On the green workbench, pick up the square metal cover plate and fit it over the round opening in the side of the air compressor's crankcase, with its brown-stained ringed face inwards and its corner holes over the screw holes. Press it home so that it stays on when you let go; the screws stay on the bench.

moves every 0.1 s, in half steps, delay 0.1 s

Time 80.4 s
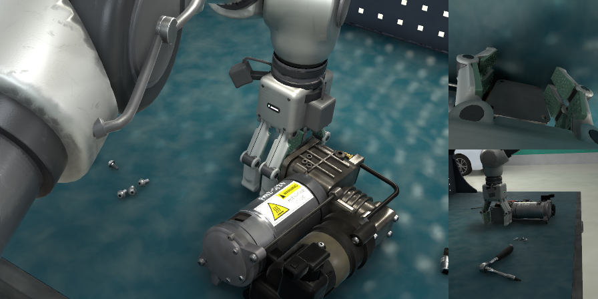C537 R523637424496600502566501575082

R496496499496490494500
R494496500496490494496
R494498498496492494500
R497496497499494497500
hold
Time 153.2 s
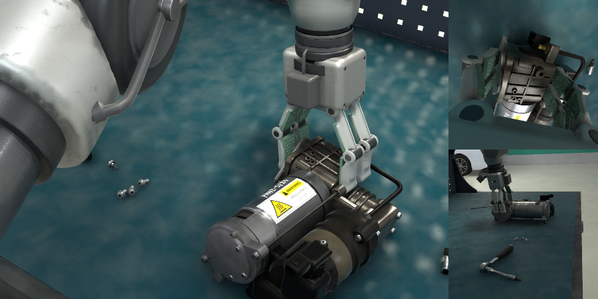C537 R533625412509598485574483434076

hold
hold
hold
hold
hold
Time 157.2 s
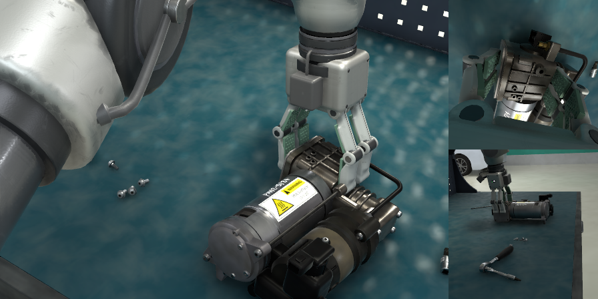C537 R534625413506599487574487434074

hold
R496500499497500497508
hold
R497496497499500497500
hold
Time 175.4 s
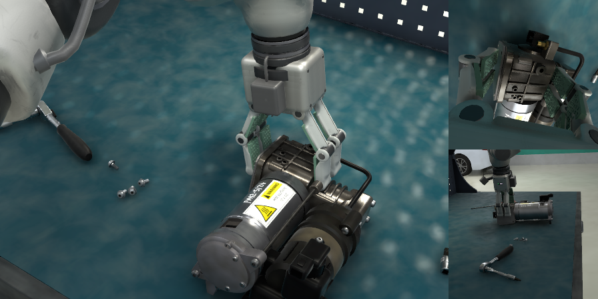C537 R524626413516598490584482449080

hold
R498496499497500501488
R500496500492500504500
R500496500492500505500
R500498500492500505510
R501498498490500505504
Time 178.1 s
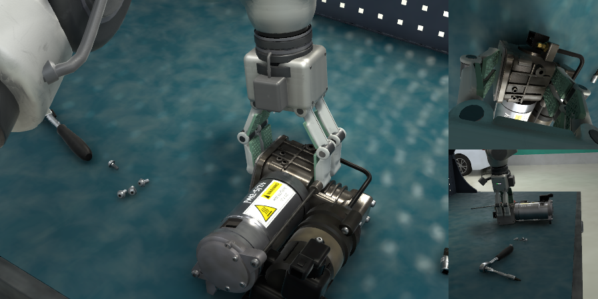C537 R524625413513598487585483450075

R501500498489500502500
R503500499
hold
hold
hold
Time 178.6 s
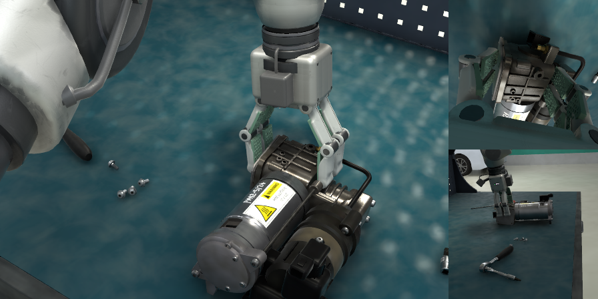C537 R525626413510598482586483451080

hold
hold
R499496497503500497489
R497496497506500496500
R497494497508500495500
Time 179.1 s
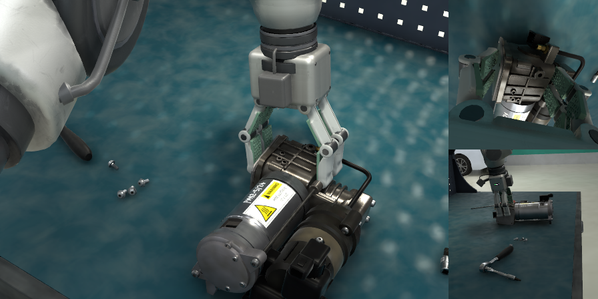C537 R525626413511598483585482451080

R498496495508502495510
R498494495510502495500
R498496493508502495503
hold
R499496497
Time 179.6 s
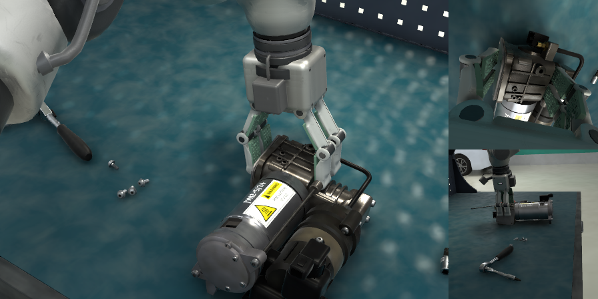C537 R524626413515598490584482449086

hold
hold
hold
hold
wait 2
R500496500495498502500
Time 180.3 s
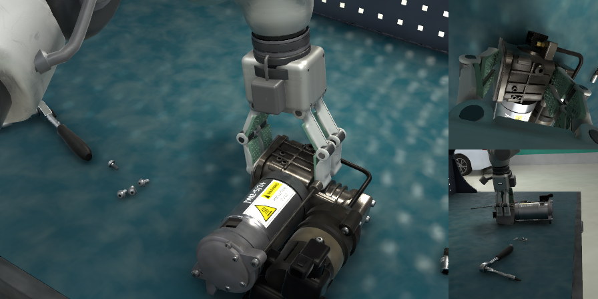C537 R524625413516598490584481449079

R500498500489498507500
R500500500488498509500
R500498500491498507500
R498496499494500504500
R499496497
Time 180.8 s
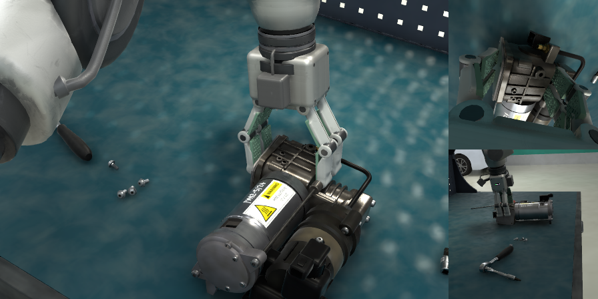C537 R525626414511598483586482452079

hold
hold
R497496497503500497490
R497496497506500496500
R497494497508500495500
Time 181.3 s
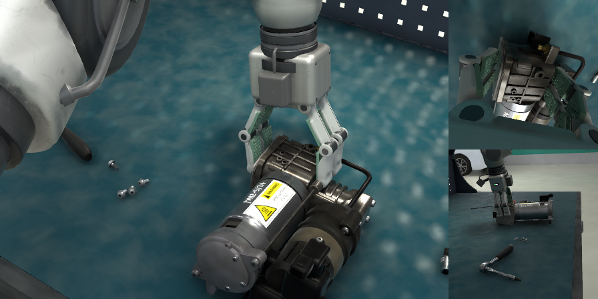C537 R525626413511598483585482451079

R498496495510500495510
R498496495508502495504
R498496495506502494500
R498496495505502493500
hold
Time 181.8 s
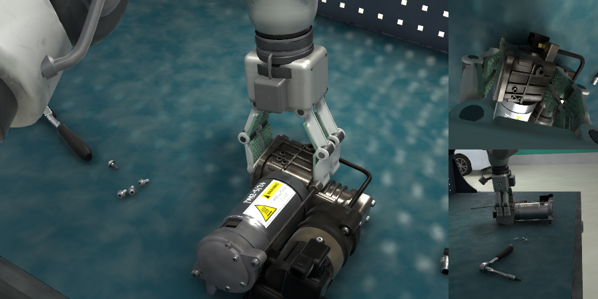C537 R524625413513599490585483450076

hold
hold
hold
hold
R500496500492500504500
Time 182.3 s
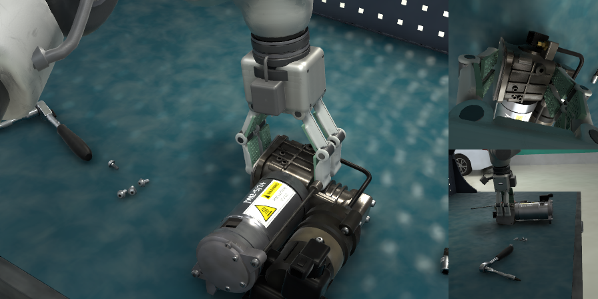C537 R524626413516598491584482449080

R502496501487498506500
R501498503486498508500
R500498500489500507500
hold
R501496498497500501500
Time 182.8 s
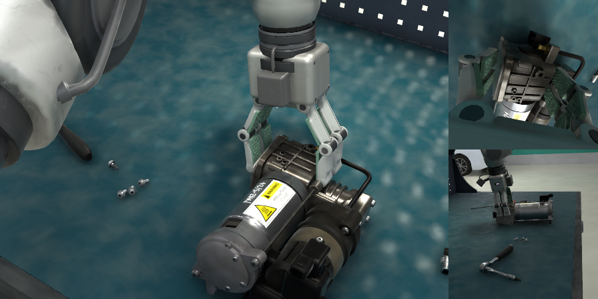C537 R525626414511598482585482451080

hold
R499496497
hold
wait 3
R499496497503500497489
R497496497506500496500
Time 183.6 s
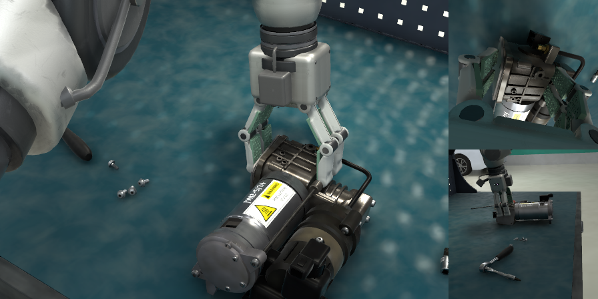C537 R525626413510598481586482452080

R495494496508500495500
R498496495510502495510
R498494495510502495500
R498496495508500496503
hold
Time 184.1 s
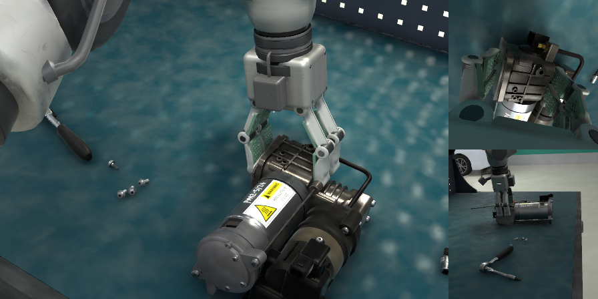C537 R524625413514598488585482450076

hold
R501496498501502498500
hold
hold
hold
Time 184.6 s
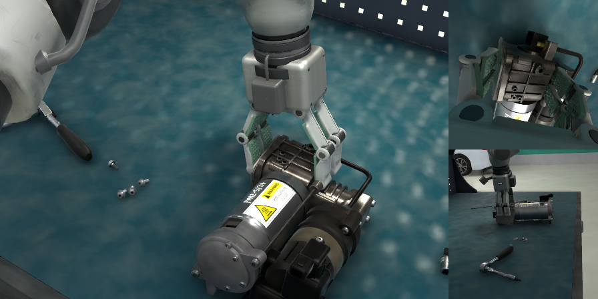C537 R524625413515598490584482449079

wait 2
R498498499495498502500
R499498502489498507500
R499500502486498508500
R500498500489498507500
hold
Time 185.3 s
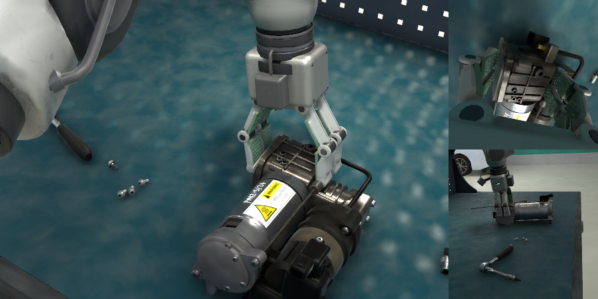C537 R525626414512598484585482451079

hold
hold
R497496497503500499490
R497496497508502496500
R497494497508502495500
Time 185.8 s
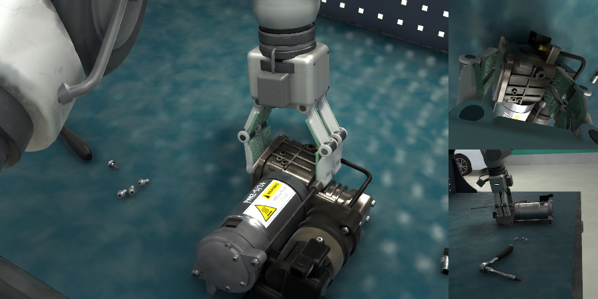C537 R524626413511598483586482452079

R498494495508500495510
R498494495508500495503
R498494495508500495500
R498496495504502495500
hold
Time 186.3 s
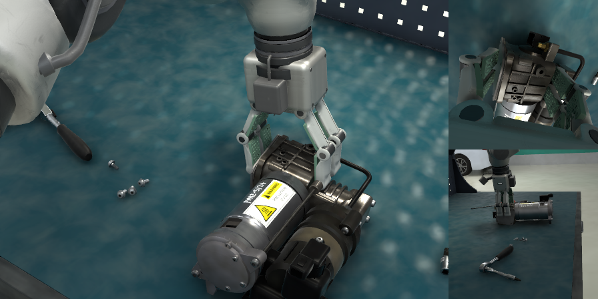C537 R524626413514599491585483450086

hold
hold
hold
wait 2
R500496500495498502500
R500496500489498507500
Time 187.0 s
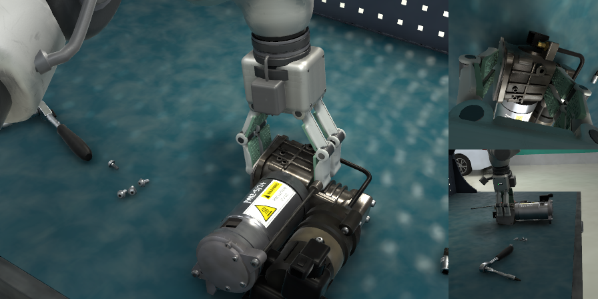C537 R524626413515598490584482449079

R501498503486498508500
R499498502486500508500
R500498500490500505500
hold
hold
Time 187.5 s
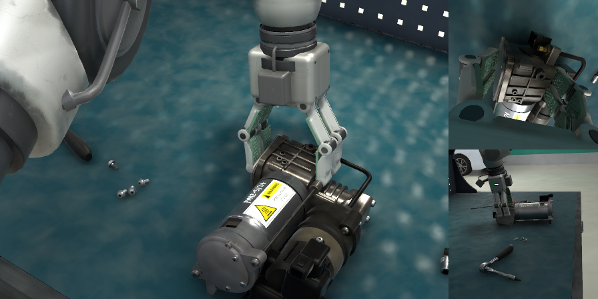C537 R525626414510598481586482452079

R499496497500500500494
hold
hold
hold
hold
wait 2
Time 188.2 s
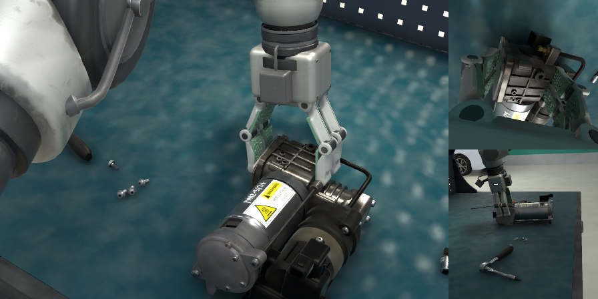C537 R525626414509598480586482452076

hold
R499496497501500498507
hold
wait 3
R498496495503500497500
R498496495506500496490
